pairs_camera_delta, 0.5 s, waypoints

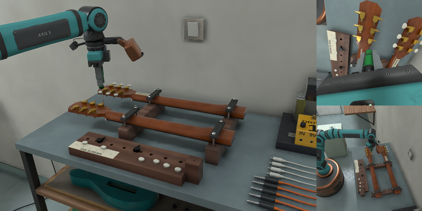R -213 -90 1076, 5 90 43, -1 -43 90, 20. Base. Camera 555, -4 -91 -42

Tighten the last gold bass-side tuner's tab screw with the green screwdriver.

position x=+0 y=+1 z=+1 rotation rx=+2.6 ry=+61.9 rz=+29.4 grip=-19 | base forward=+0 left=+0 turn_left=+0.0
